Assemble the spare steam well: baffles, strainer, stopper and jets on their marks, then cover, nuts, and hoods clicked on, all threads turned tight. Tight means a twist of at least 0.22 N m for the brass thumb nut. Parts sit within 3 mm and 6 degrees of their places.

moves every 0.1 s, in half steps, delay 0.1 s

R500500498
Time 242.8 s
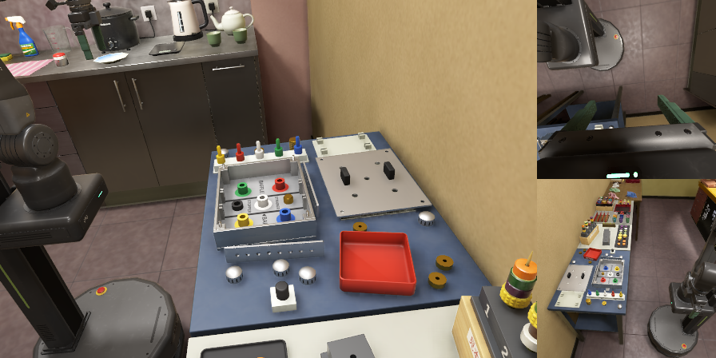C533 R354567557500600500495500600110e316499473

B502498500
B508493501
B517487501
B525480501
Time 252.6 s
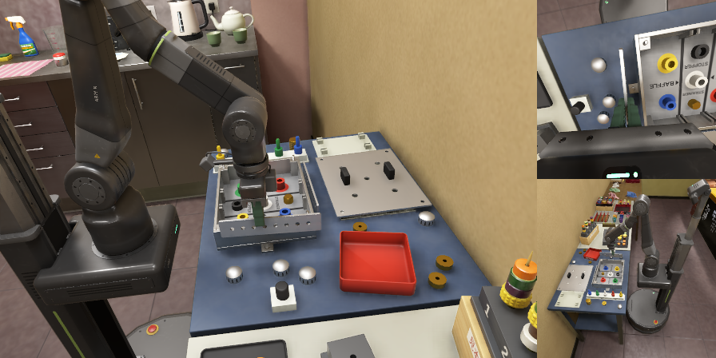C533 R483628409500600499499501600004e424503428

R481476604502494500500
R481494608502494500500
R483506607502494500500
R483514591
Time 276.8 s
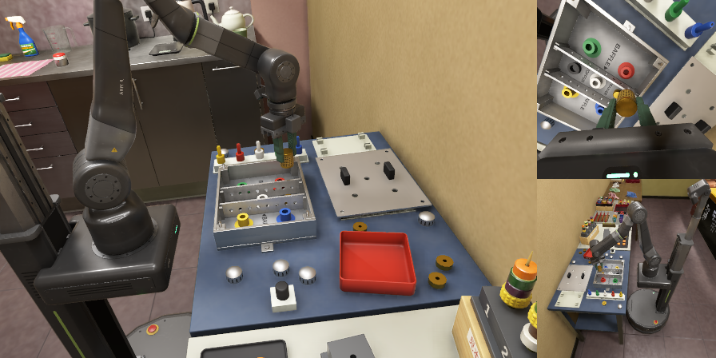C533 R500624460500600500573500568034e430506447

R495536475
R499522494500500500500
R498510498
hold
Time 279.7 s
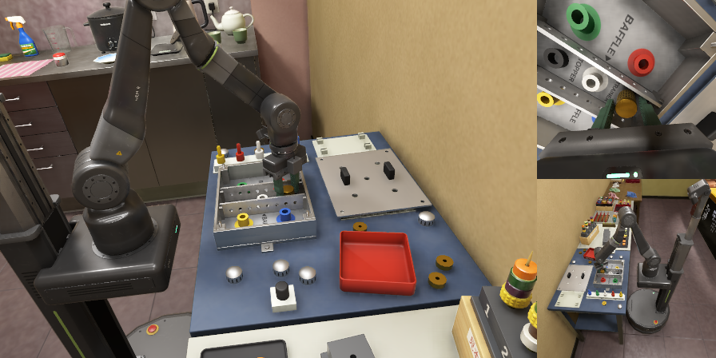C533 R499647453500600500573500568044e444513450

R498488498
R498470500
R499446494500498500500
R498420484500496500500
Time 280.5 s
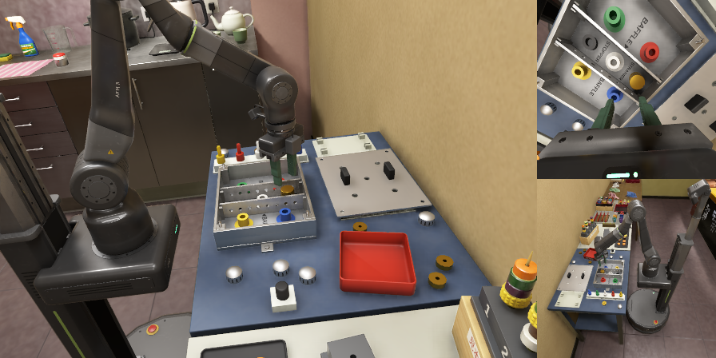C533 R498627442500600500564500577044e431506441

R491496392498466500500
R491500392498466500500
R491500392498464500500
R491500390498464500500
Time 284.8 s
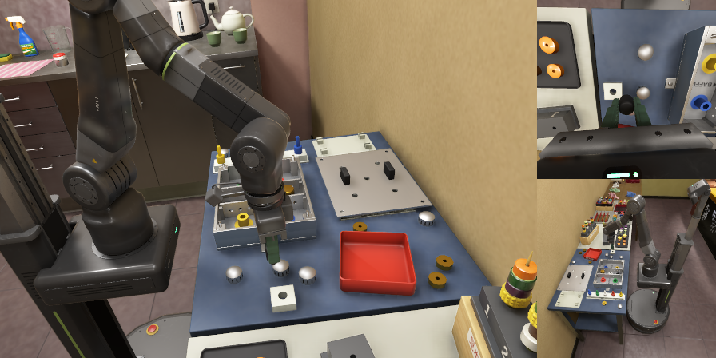C533 R489629384500600500479500598024e432506419

R462498600500468500500
R462498600502466500500
R464498600502466500500
R462500600502466500500
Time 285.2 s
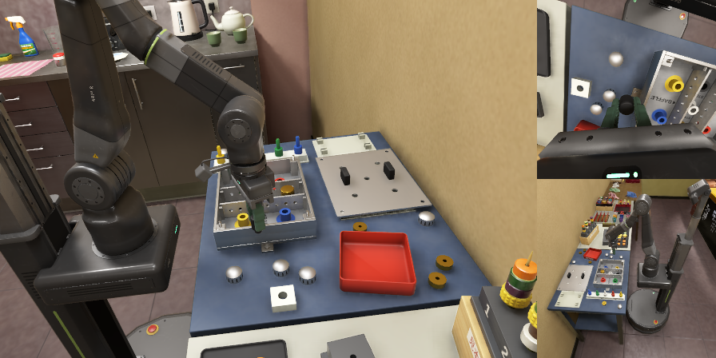C533 R481628406500600499456501590024e421502428

R462500600502468500500
R464500600502468500500
R464500600500466500500
R464502598500466500500
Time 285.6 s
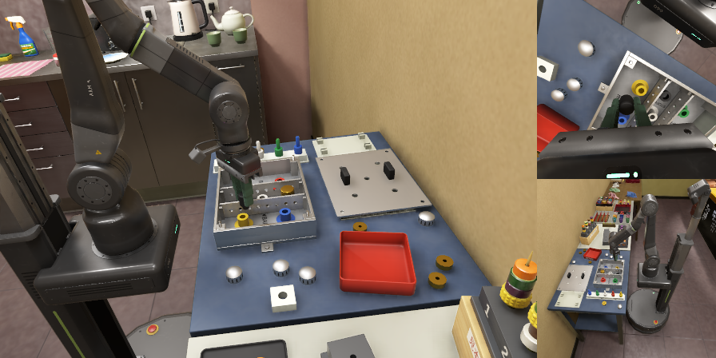C533 R474628424500600500438501578024e412500433

R467506590502470500500
R471512579502474500500
R480518556502482500500
R489522533502490500500
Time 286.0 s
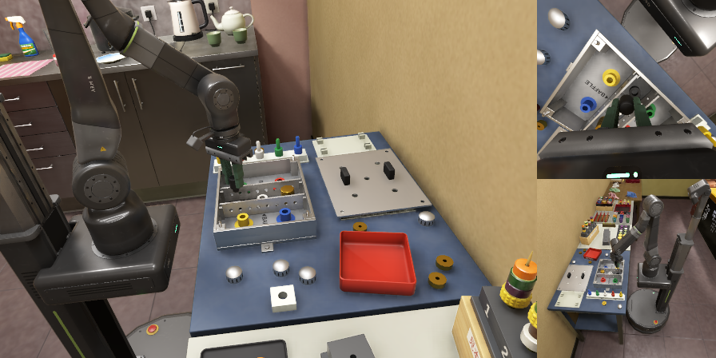C533 R466629446501600499420501560024e407500437

R498518514
hold
hold
hold
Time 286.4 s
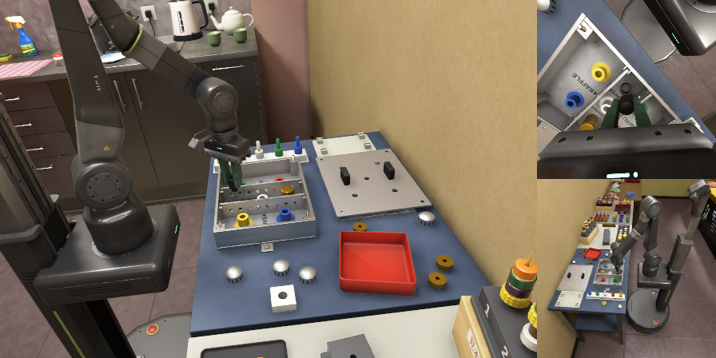C533 R464633451500600500417500556024e410500439

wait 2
R500502498
hold
R500500498
hold
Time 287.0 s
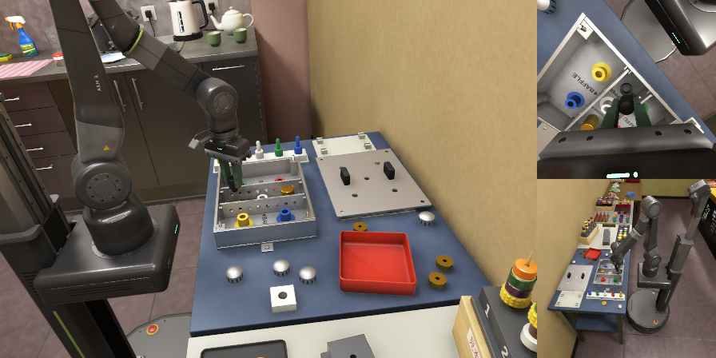C533 R465633450501600500417500556024e410500439

hold
R500514498
R500528498
R500540500
R498544500500498500500
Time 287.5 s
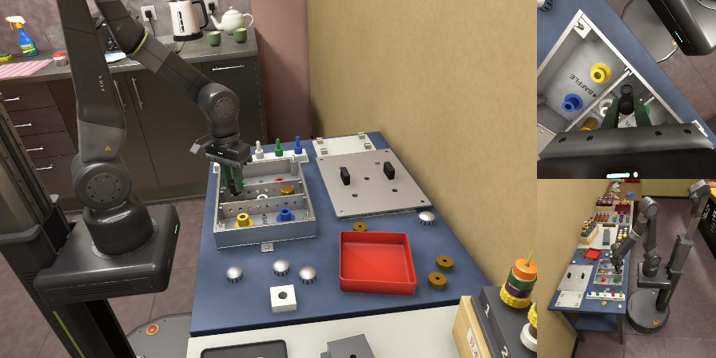C533 R465637450500600500417500556024e413501441

R498540500
R498528500500500500500
R498522500
R500520498
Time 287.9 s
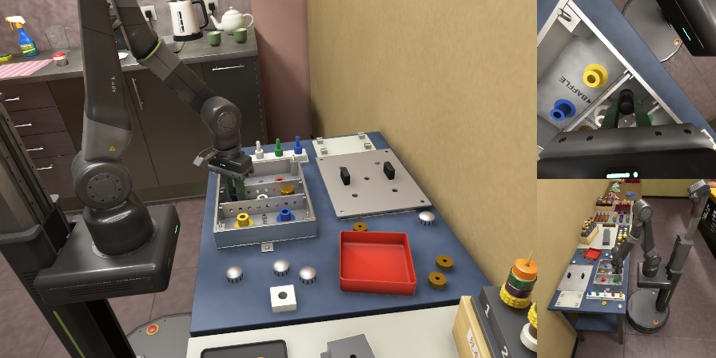C533 R465645450500600500417500556024e422504446

hold
R500504500
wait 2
R500504500500500500510
hold
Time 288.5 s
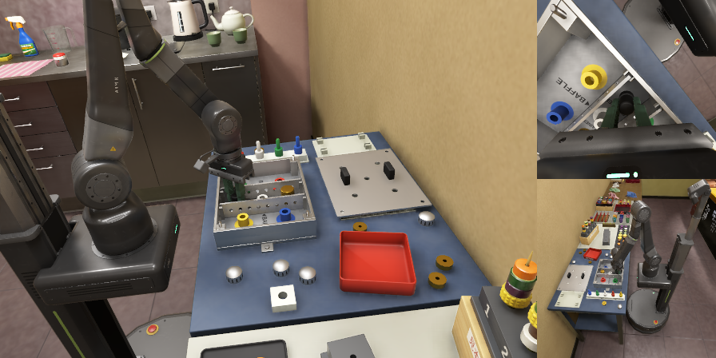C533 R465647450500600500417500556024e425505447

hold
hold
R498490500
R498470500
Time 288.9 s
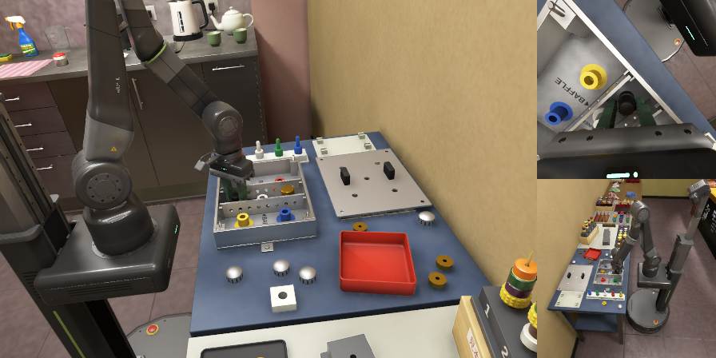C533 R465647450500600500417500556034e425505447

R498444502
R497418508500498500500
R490410529500490500508
R482424558500482500500
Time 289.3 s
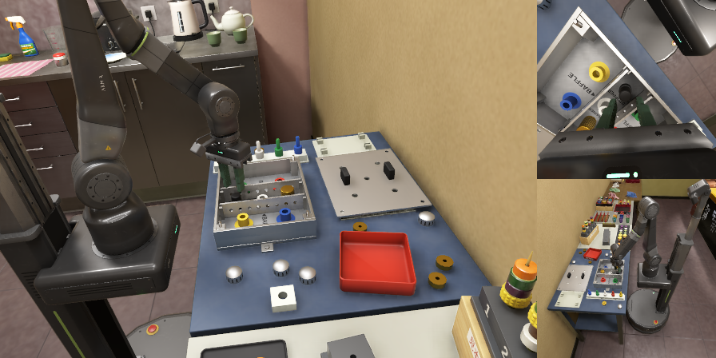C533 R464633452500600500416500555034e413501441

R474450583500474500500
R472476597500470500500
R469492603500468500500
R469498607502468502500
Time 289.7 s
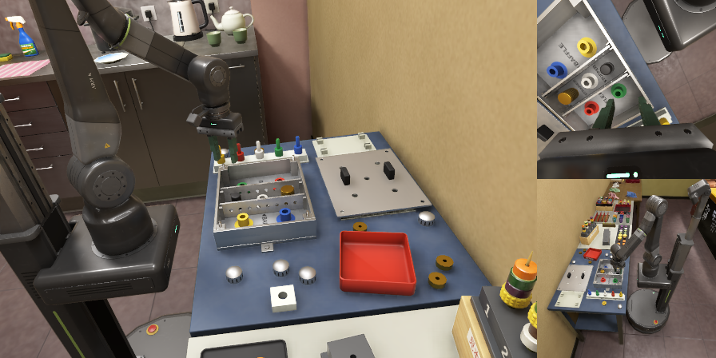C533 R459624470501600499407501537042e402499438

R467502606502468502500
R467504606502468500500
R470506601502468500500
R471512593502470500500
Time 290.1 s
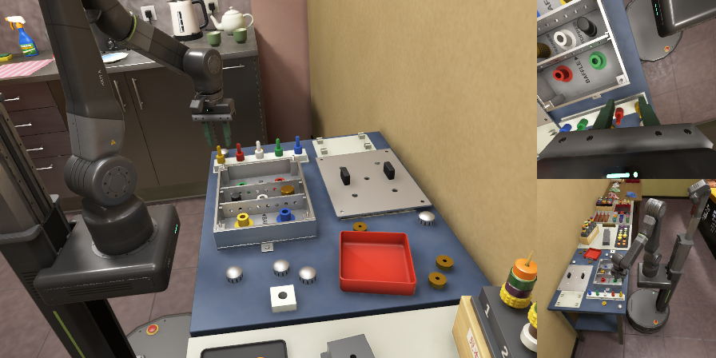C533 R452624493501600500401501515042e404500446

R477520574502476502500
R485526546500486502500
R495524523500492500500
R497514506
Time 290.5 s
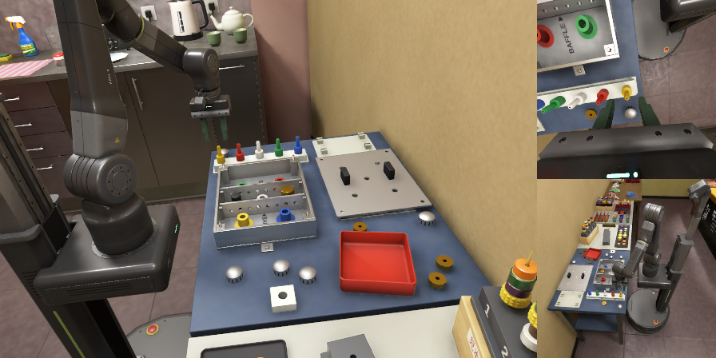C533 R448628506500600499400500500042e406503457

R500506498502500500500
R500502498
hold
R498500498
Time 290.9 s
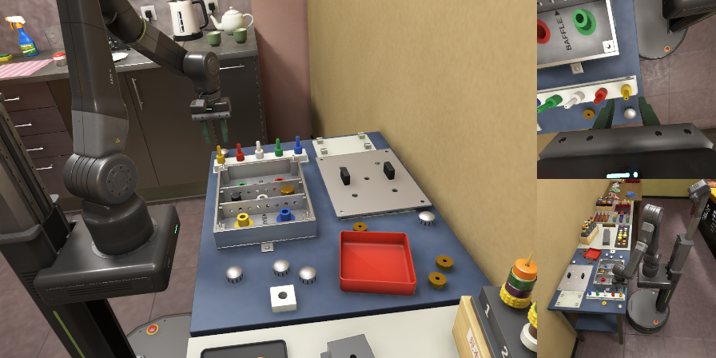C533 R448630507500600500400500499042e407503459

hold
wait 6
R501518496
R503538496
R503556496
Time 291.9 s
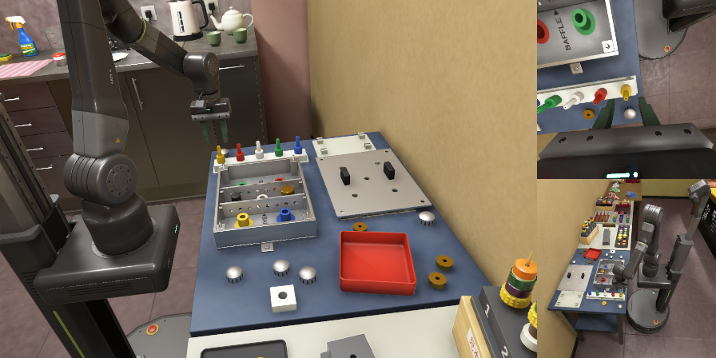C533 R447631506500600500400500499042e407504460

R500562498
R498554498
R500536498500500500460
R500518498500500500460
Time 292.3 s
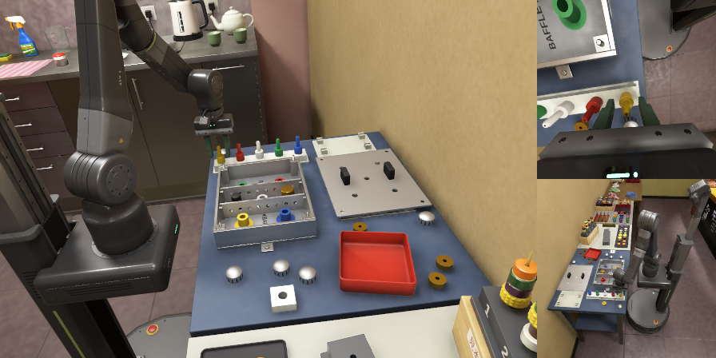C533 R448643506500600500400500499042e412508469

R500506498502500500460
R498502498
hold
R500500498500500500475
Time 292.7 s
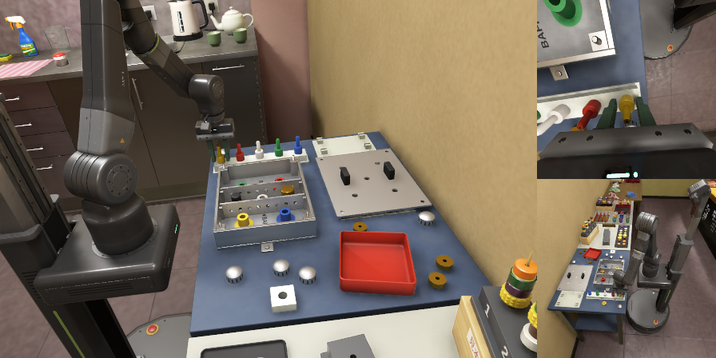C533 R448646506500600500400500499025e413509472

hold
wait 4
R498480498
R500458498
R501430494
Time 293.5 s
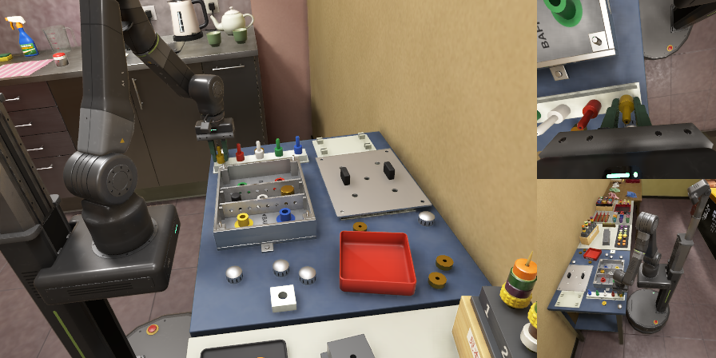C533 R448646506500600500400500499024e413508470

R502410488
R509408465
R517424438
R526450417
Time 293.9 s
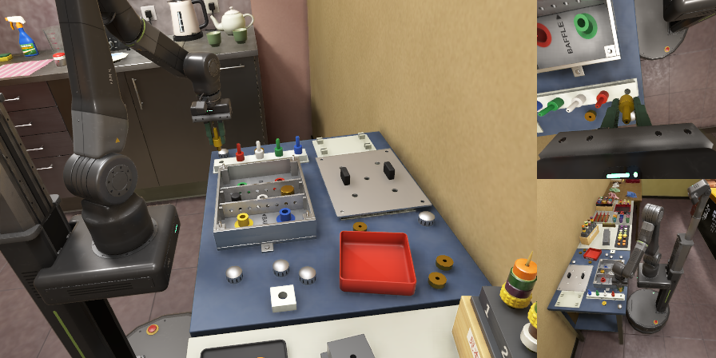C533 R448630505500600501400500499024e406502455

R530472403
R531488397
R531496395
R531500395
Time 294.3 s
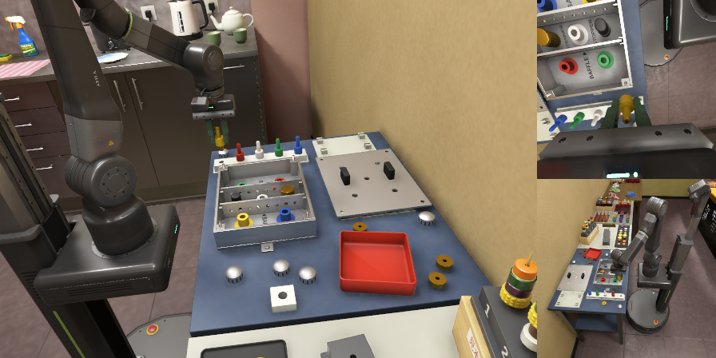C533 R454620484499600501400499499024e401500440

R531500395
R531500395
R531502395
R531506395
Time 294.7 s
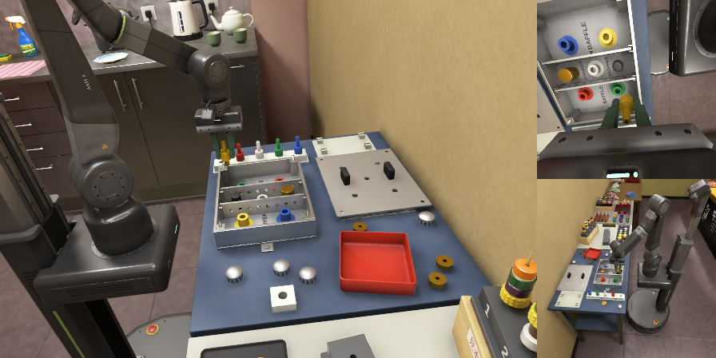C533 R461620461499600501400499499024e399499434

R533512398
R530528405
R526544419
R516550448
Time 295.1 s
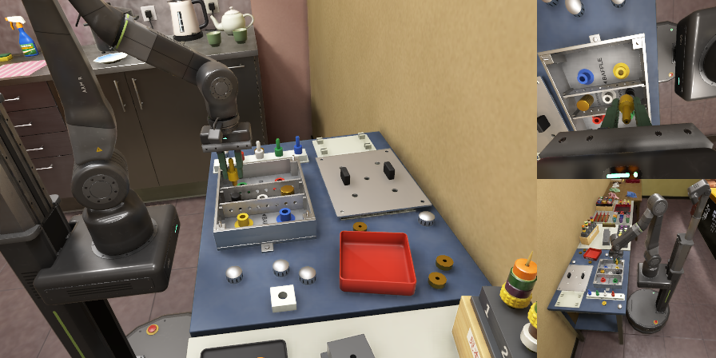C533 R467623440499600501400499499024e402499433

R508544475
R503528492
hold
hold
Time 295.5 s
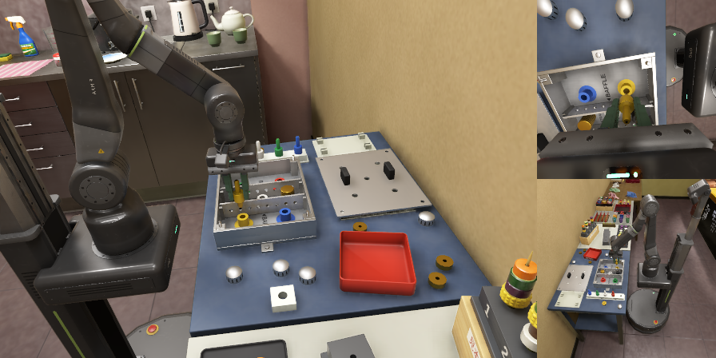C533 R470632433500600500400500499024e413501435

hold
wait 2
R498500502
hold
R500500502
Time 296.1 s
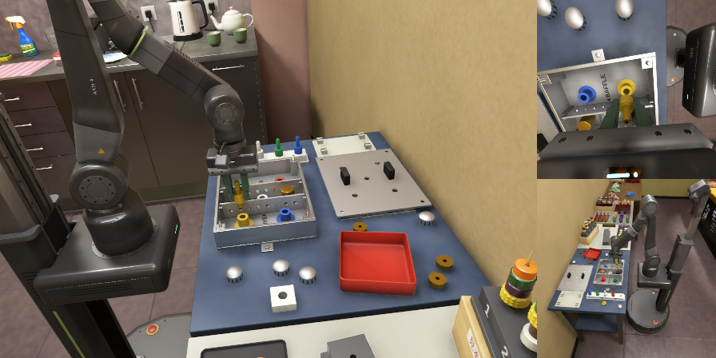C533 R470632433500600500400500499024e413501435

hold
hold
R498514500
R498530500
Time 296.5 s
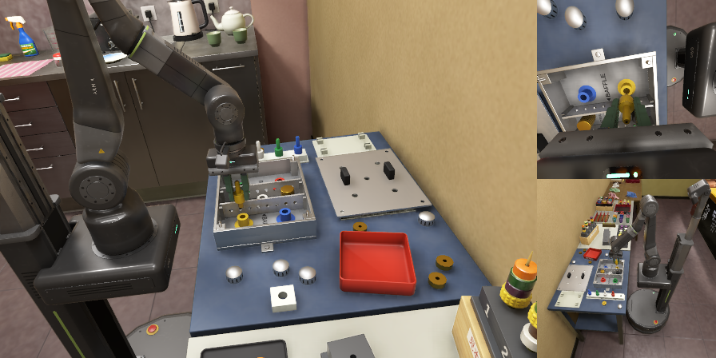C533 R470632433500600500400500499024e413501435

R500536500
R500534500
R498530498
R498526498
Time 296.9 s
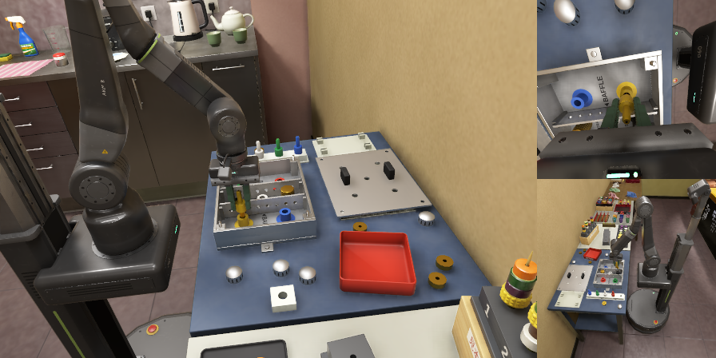C533 R470640433500600500400500499024e420502437

R500524500
R500520500
R498512500
hold
